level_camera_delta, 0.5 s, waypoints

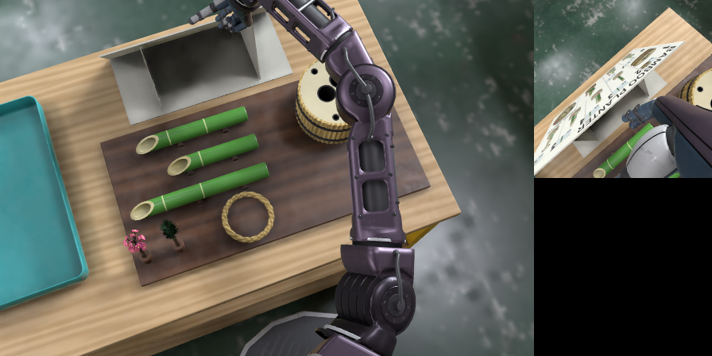R -101 995 641, -79 59 -19, 45 76 47, 81, tips 13 -11 103, 20 89 104, 5 90 105, -9 34 56, -18 33 50. Base. Camera 1354, 1 95 31, 100 -1 0

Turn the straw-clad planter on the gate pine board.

R586578502536452480500t500500500i500500500m500500500r500500500l500500500 B500500500
